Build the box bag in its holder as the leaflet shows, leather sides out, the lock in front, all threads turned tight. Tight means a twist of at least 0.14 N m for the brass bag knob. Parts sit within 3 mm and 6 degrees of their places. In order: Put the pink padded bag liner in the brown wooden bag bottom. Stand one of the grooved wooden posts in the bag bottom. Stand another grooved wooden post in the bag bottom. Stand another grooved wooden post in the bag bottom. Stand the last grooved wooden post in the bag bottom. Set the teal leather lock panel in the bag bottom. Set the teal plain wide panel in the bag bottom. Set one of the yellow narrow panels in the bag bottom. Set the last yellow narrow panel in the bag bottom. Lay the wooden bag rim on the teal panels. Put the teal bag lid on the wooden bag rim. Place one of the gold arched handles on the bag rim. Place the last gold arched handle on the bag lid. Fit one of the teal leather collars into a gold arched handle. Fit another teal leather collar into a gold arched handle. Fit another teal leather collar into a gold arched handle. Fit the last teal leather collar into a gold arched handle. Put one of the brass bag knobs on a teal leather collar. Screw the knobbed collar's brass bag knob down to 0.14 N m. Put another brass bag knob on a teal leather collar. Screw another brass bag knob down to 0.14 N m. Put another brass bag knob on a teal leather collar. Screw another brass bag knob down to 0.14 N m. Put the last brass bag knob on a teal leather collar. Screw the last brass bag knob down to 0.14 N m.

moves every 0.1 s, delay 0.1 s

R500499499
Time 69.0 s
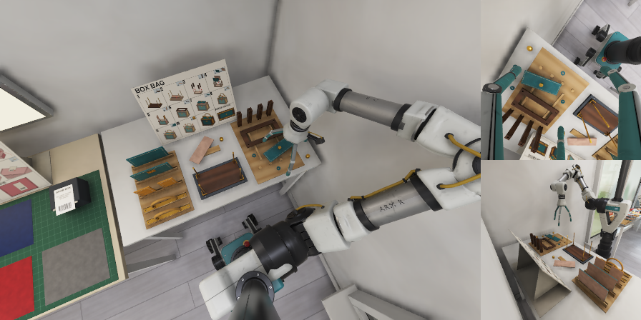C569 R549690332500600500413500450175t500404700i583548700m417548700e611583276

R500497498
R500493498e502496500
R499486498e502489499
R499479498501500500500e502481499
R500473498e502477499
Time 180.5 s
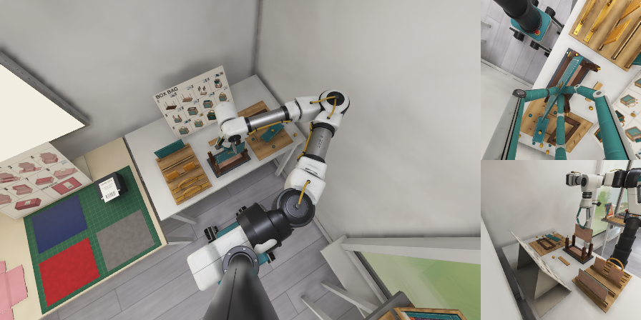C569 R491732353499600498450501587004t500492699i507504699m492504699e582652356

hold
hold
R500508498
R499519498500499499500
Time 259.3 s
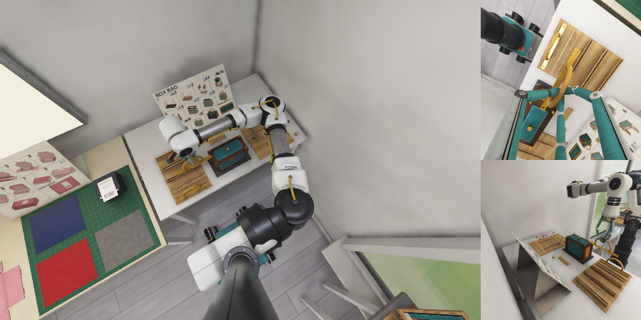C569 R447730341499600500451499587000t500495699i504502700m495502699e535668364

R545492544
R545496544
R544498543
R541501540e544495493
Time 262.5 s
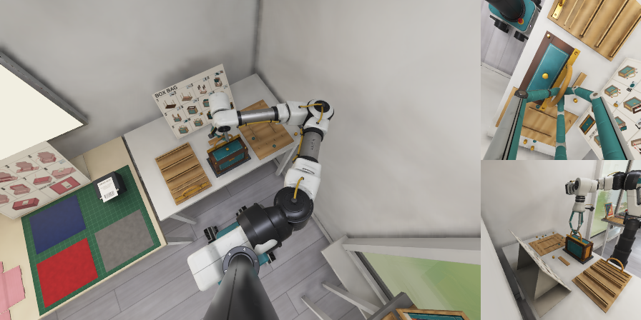C569 R481734370495600505450493586000t500495699i504502700m495502699e575667357

R499506499
R500506499
R500506499
hold
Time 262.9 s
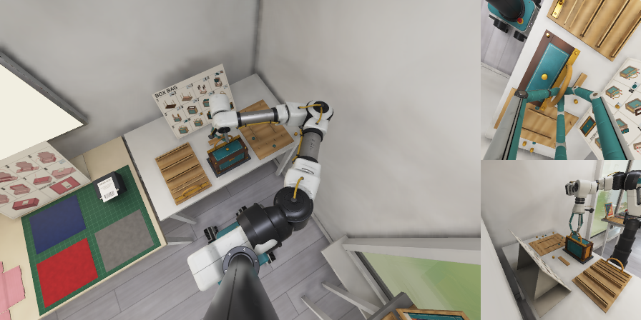C569 R481736370495600505450493586000t500495699i504502700m495502699e575668357

hold
hold
R499499498
Rt500504498i491495495m508496496
Rt500491500i506503498m494504499
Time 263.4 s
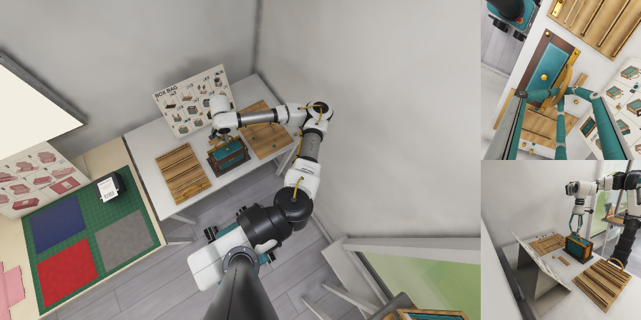C569 R481737370495600505450493586000t500495699i504502700m495502699e575669357

Rt500481501i517510500m484510500
R500499499t500481501i518511501m483510501
hold
hold
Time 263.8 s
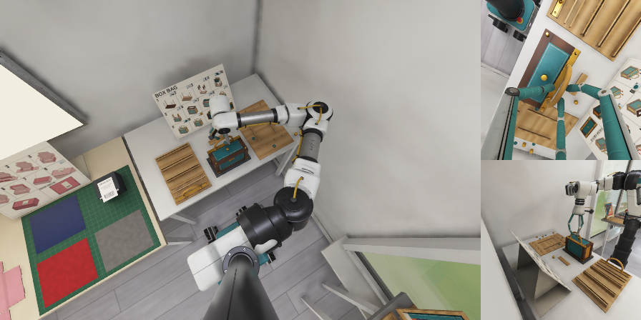C569 R481737370495600505450493586032t500477700i518511700m481511699e575669357

hold
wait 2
R499487498t500503499i497498499m503498499
R499475497t500507498i491495497m509495497
R495464493t500502499i497498499m503499499
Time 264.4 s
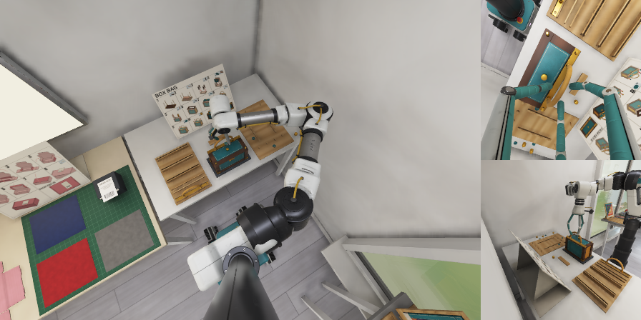C569 R481737370495600505450493586038t500474699i522513700m478512699e575669357

R489464486t500498501i503501501m497502501
R479476473499500499500e480490509
R470491462
R465507455499501498500
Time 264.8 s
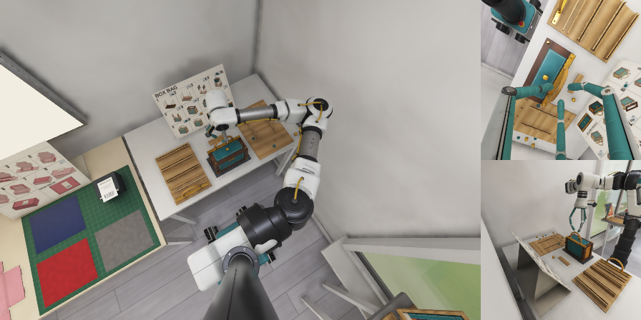C569 R478726367495600505450493586036t500475699i521512699m479512699e572665359

R463517452
R463523452499500499500
R464526452498500499500
R464527453
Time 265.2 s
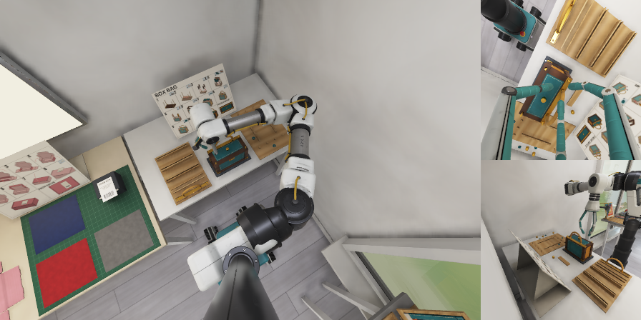C569 R467730352497600504450495587037t500475699i521512699m479512699e558667362

R464528453
R464528453499500499500
R464528453e454520495
R464528453499500499500
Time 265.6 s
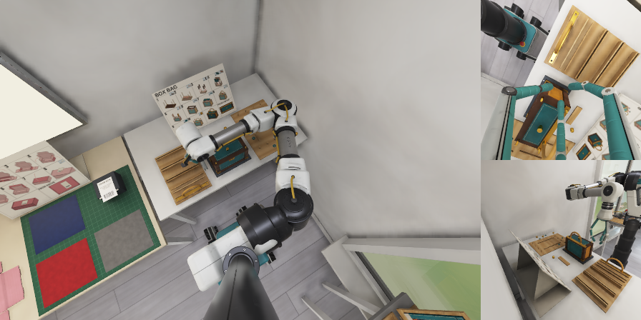C569 R455739336498600503450497587037t500475699i521512699m479512699e543674363

R465527454499500500500
R467525458499500500500
R471522462499500500500
R477518469
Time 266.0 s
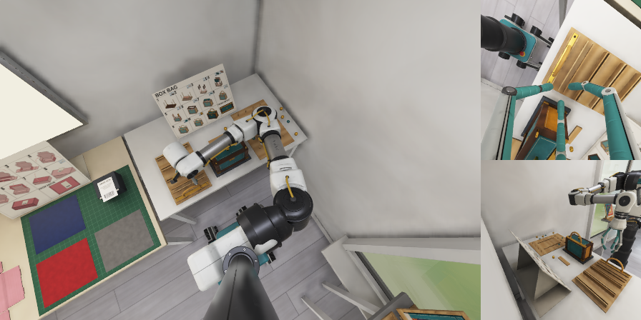C569 R444749322500600501450499587037t500475699i521512699m479512699e526681360

R482513476499500500500
R489507485
hold
hold
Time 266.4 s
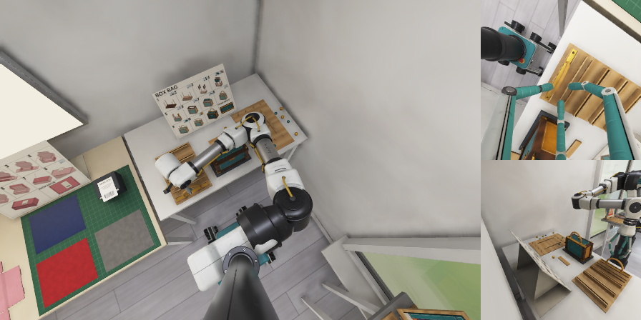C569 R437754313500600500450500587037t500475699i521512699m479512699e518686356

hold
R501509499
R501520498
R501529498
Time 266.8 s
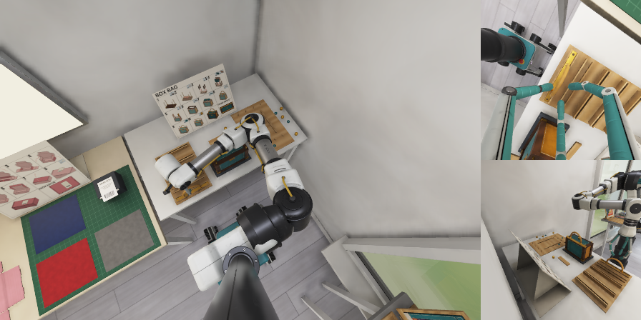C569 R437756313500600500450500587037t500475699i521512699m479512699e517686356

R501530498
R500527499e505511497
R500521499e504507498
R500513499
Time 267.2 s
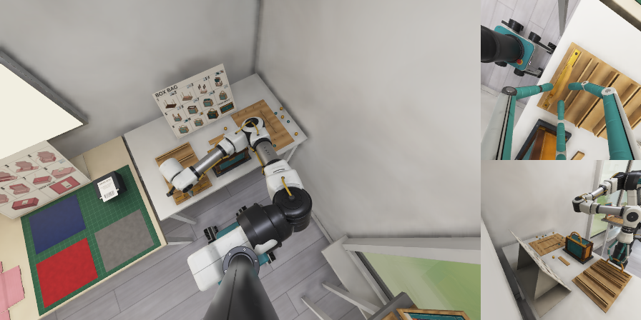C569 R438766313500600500450500587037t500475699i521512699m479512699e519691354

hold
hold
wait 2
Rt500505500i496498500m504498500
hold
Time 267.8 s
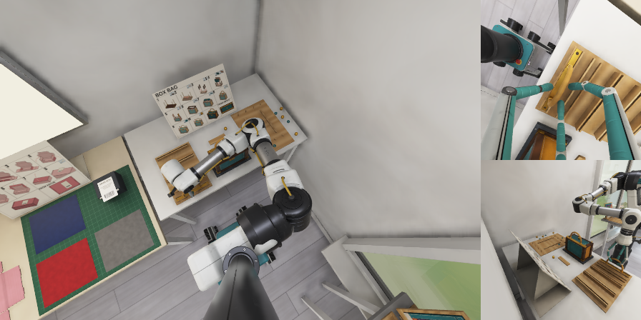C569 R438768313500600500450500587037t500475699i521512699m479512699e519692354

Rt500505500i496498500m504498500
Rt500505500i496498500m504498500
Rt500505500i496498500m504498500
Rt500505500i496498500m504498500
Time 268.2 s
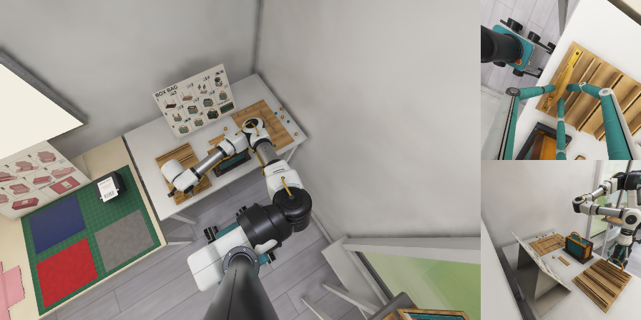C569 R438768313500600500450500587024t500482699i516509699m484510699e519692354

Rt500505500i496498500m504498500
Rt500505500i496498500m503497500
Rt500505500i496498500m503497500
Rt500505500i496498500m504498500
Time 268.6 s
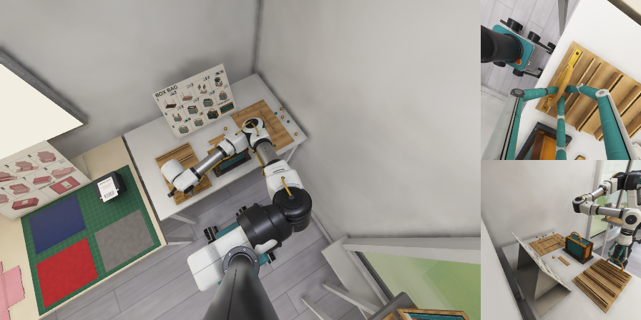C569 R438768313500600500450500587012t500489699i511507699m489507699e519692354

Rt500505500i496497500m504498500
Rt500505500i496497500m504498500
Ri496497500m504498500
Rt500500499i496497500m504497500
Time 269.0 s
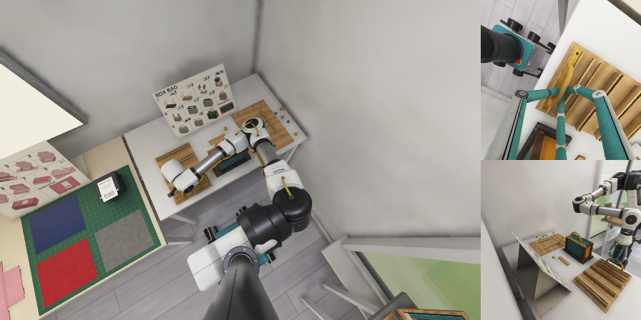C569 R438768313500600500450500587001t500495700i506504700m493504700e519692354

Rt500502499i498499499m501499499
Rt500507498i493496497m506496497
Rt500512496i488493494m511494495
Rt500513495i486491493m514492494
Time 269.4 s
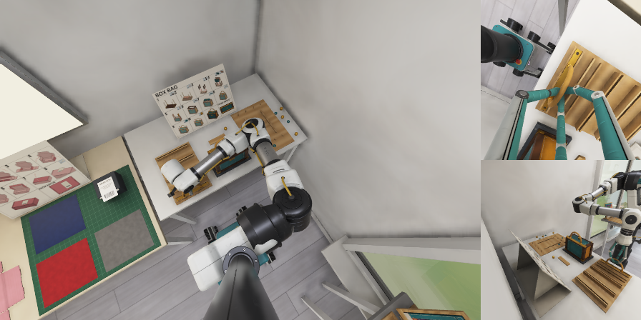C569 R438768313500600500450500587000t500495700i505504700m494504699e519692354

hold
hold
R499488498
R500476499
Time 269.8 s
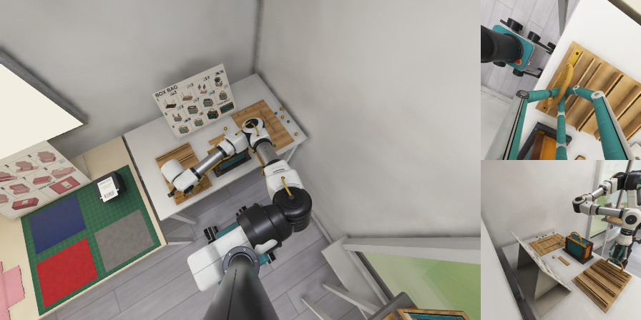C569 R438768313500600500450500587000t500496699i504504699m495504699e519692354

R502459501
R507449504
R513443510
R519441515
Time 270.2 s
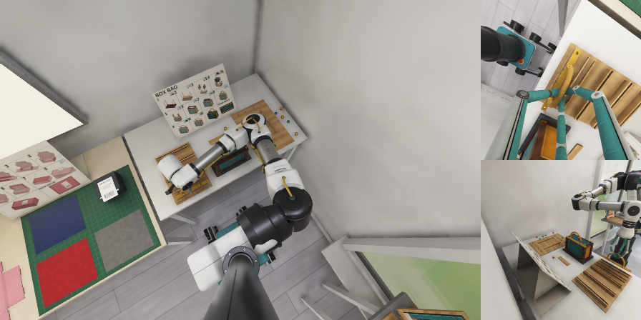C569 R439755314500600500450500587000t500496699i504504699m495504699e519688356

R523441519e525465516
R526443521e529464515
R529448523e534466513
R533455526
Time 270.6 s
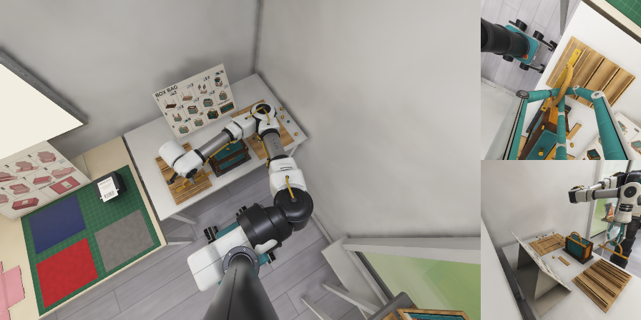C569 R446736320499600500450499587000t500496699i504504699m495504699e526677361

R539470532
R544483537
R549494540
R550498541
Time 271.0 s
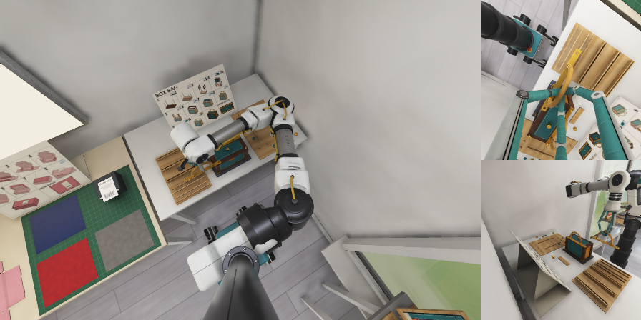C569 R460727332499600500450500587000t500496699i504504699m495504699e541670364

R550499541
R548500540
R544501537
R539504532
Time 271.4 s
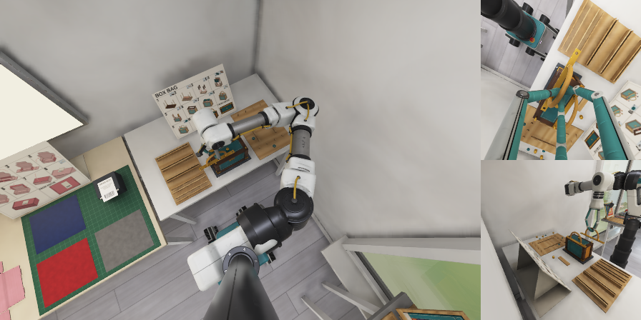C569 R476727345499600500450500587000t500496699i504504699m495504699e563668361

R531505525
R524504519
R514502511
hold
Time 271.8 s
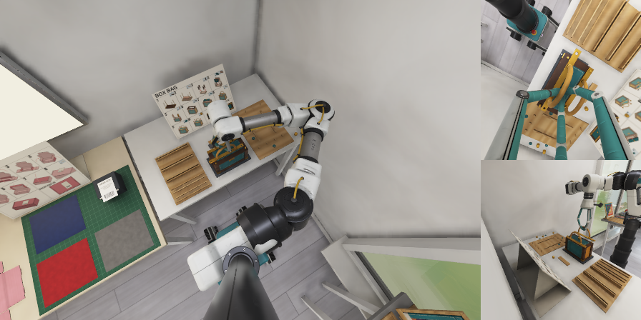C569 R486729354500600500450500587000t500496699i504504699m495504699e576667357

hold
hold
R505499496
R510500493
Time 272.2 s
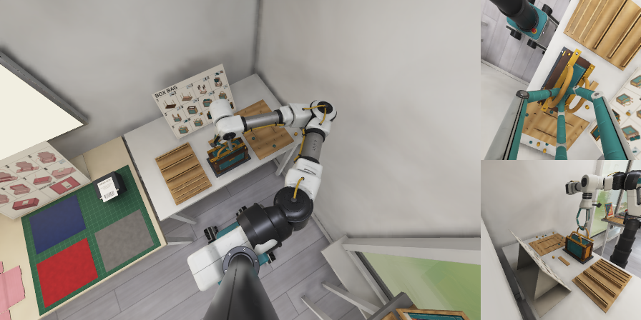C569 R487729355500600500450500587000t500496699i504504699m495504699e578667356

R512502492
R509504494
R505504496
hold
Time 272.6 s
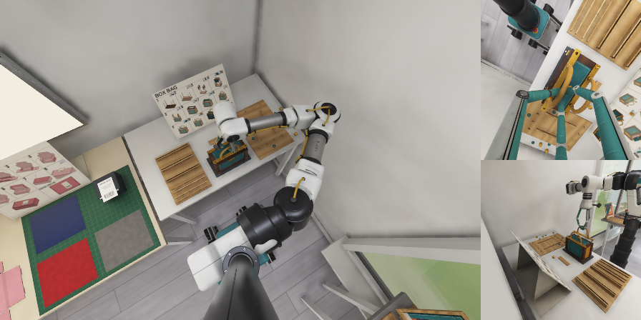C569 R490731354500600500450500587000t500496699i504504699m495504699e581667355

hold
hold
R499499498
R499500498500501500500
R499502498
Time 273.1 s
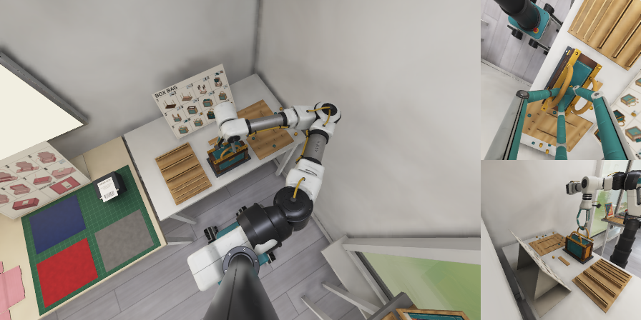C569 R491731353500600500450500587000t500496699i504504699m495504699e581667355

R499503498
hold
R499502499
R500502499
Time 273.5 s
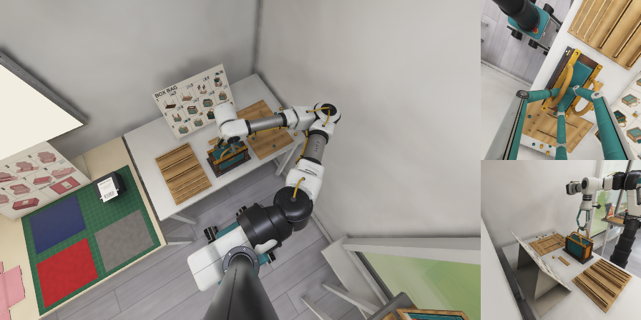C569 R491732353500600500451500587000t500496699i504504699m495504699e581668355

R500503499
R500503498
R500504498
R500505498
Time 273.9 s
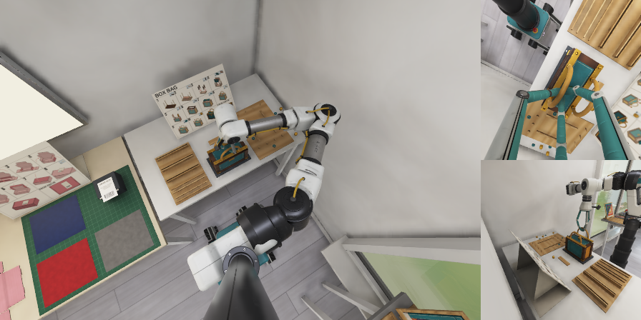C569 R491734353500600500451500587000t500496699i504504699m495504699e582668354

R500505498
R500506498
R499506498
R499506498
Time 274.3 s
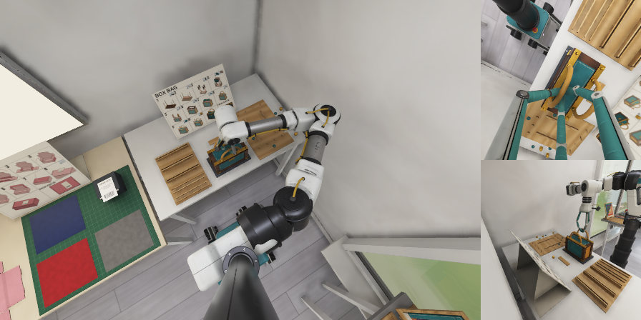C569 R491736353500600500451500587000t500496699i504504699m495504699e582669354

hold
R500501498
hold
hold
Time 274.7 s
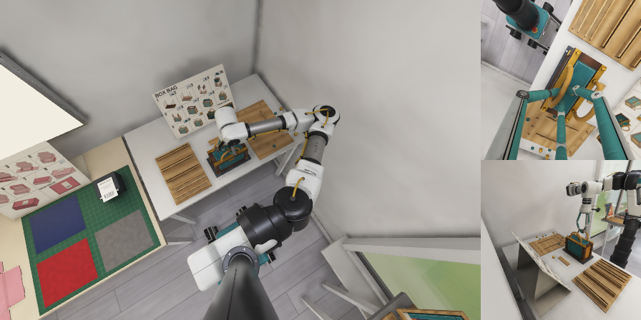C569 R491738353500600500451500587000t500496699i504504699m495504699e582670354

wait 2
Rt500504497i493495496m506495496
Rt500490500i507503499m493503499
Rt500480500i517509500m484509500
Rt500480501i517510501m483510501
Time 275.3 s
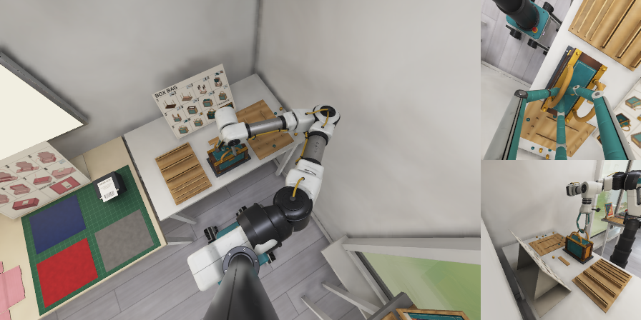C569 R491738353500600500451500587001t500493698i506503698m494504698e582670354

Rm489506501
hold
hold
hold
hold
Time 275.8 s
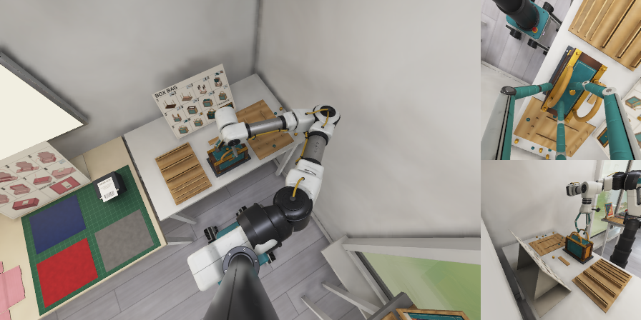C569 R491738353500600500451500587040t500474699i523513699m477513699e582670354

R499486498t500505500i496497500m504498500
R500473499500499500500e503485502
R504468504501496500500t500505500i496498500m504498500
R510474512500492500500t500504500i496498500m504498500
R520487525500489500500t500502499i497498499
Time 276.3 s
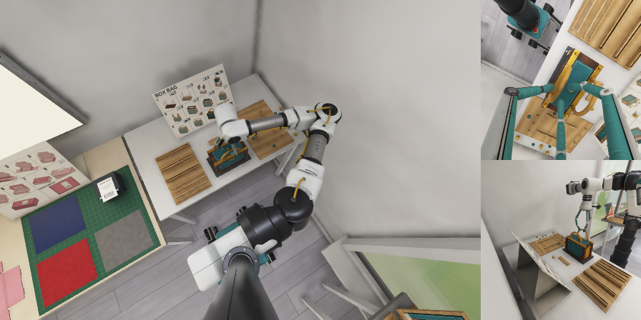C569 R491731353500600500450500587030t500479699i519511699m481511699e582666355

R530500537500488500500t500507498i492495498m508495498
R536515544500488500500t500501500i499500500m501499500
R538526547500488500500t500503500i496498499m504497499
R538533546500487500500t500497501i503502501m497502501
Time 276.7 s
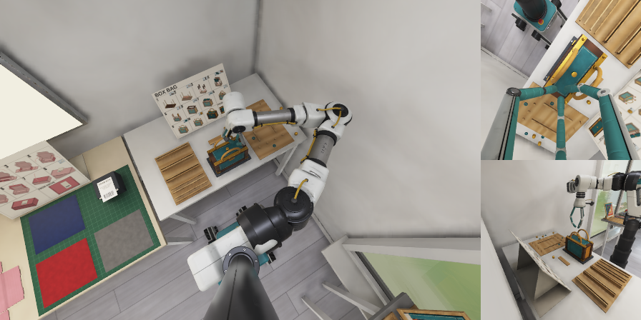C569 R500729364499600500439500579017t500485698i512507698m488507698e590663351

R537536546501487500500t500498501
R536540543501487499500
R533544539501487499500e512504490
R528551534501487500500
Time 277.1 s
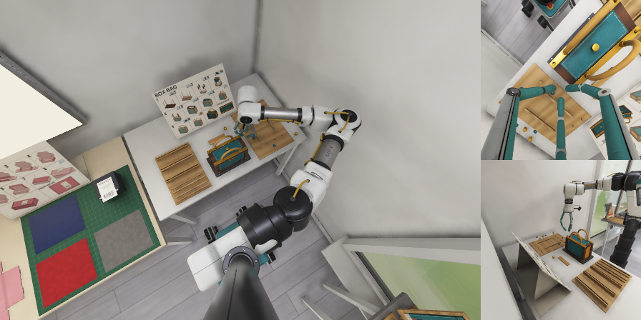C569 R512741379499600499428500570022t500482700i515509699m485509699e597665345

R522556528501487500500
R518557520501488500500
R513553516502489500500
R510542512502491500500
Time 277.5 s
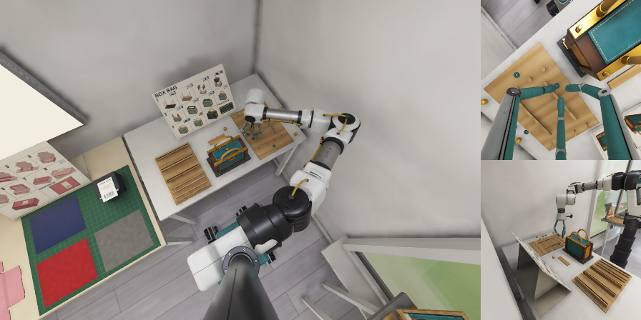C569 R520760390500600499419501558023t500482700i515509699m485509699e597669344

R507532508501493500500
R504518504
R502509501
hold
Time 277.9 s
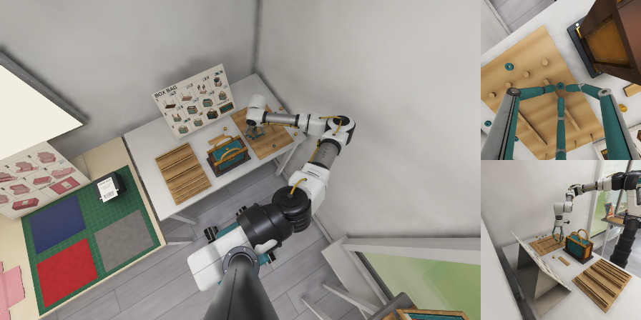C569 R523773394500600499414500551023t500482700i515509699m485509699e596673344

R500499499
hold
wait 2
R499505498
R499512498501500500500
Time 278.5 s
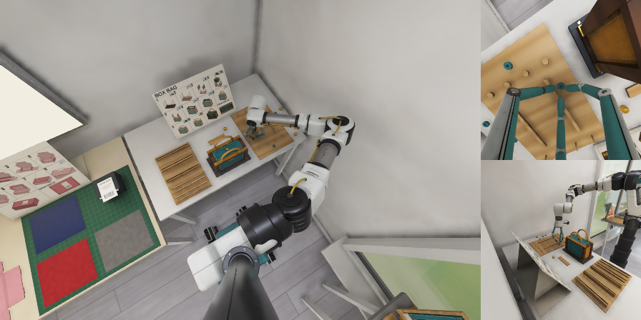C569 R523773394500600500414500550023t500482700i515509699m485509699e596674344

R499517498
R499515498
R500509498
hold
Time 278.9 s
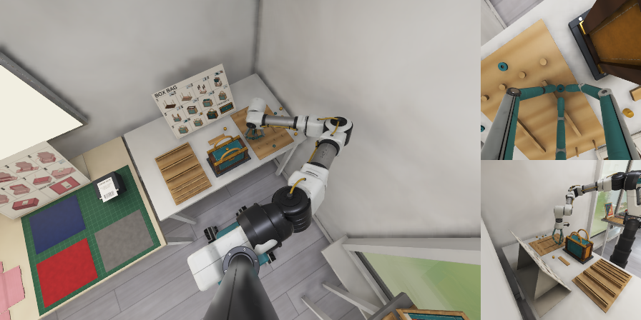C569 R523778394500600500414500550023t500482700i515509699m485509699e595676344

hold
hold
R499499499
R499501499
R499504499
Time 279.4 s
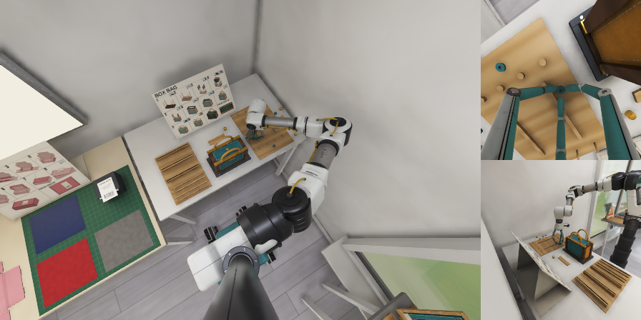C569 R523779394500600501414500550023t500482700i515509699m485509699e595676344

R500506498
R500506498
hold
R500498499
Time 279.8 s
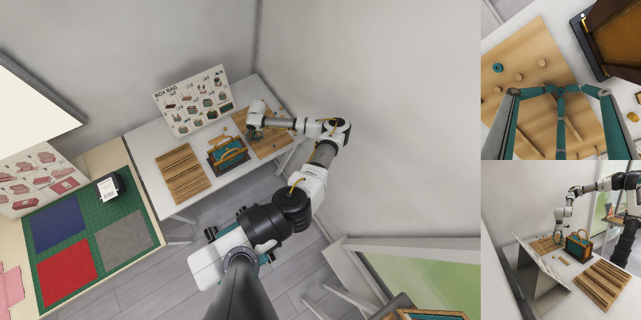C569 R523781394500600501414500550023t500482699i515509699m485509699e595677344

hold
hold
hold
R499499498
hold
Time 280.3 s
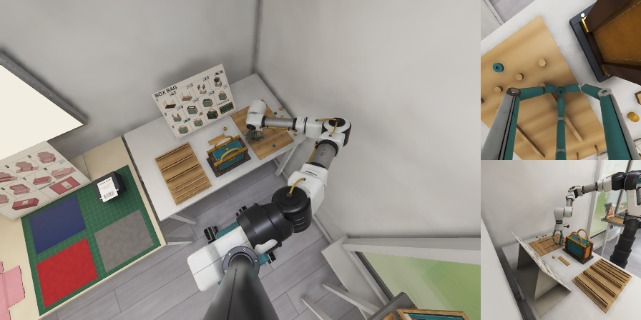C569 R523781394500600501414500550023t500482700i515509699m485509699e595677344

Rt500501500
Rt500505500i497498500m503498500
Rt500505500
Rt500505500i497498500m504498500
Rt500505500i497498500m503498500
Rt500505500i497498500m504498500
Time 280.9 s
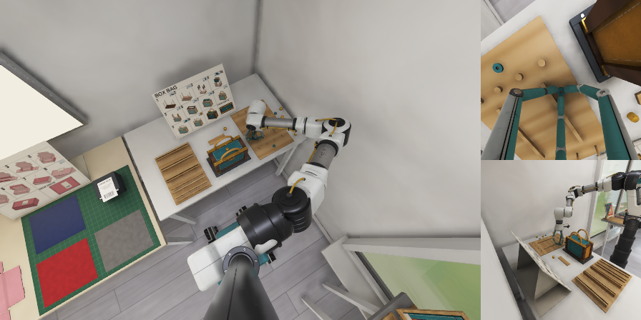C569 R523781394500600501414500550014t500487700i512507699m488507699e595677344

Rt500502499i498499499m502499499
Rt500505497i493496497m507496497
Rt500507497i492495497m508495497
R500499499
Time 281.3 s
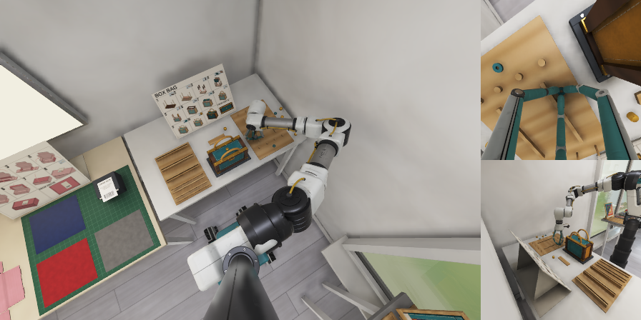C569 R523781394500600501414499550007t500491698i509505698m491505698e595677344

Ri493496498m507496498
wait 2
R500491499500499500500
R500481498500497500500
R496464497500492500500
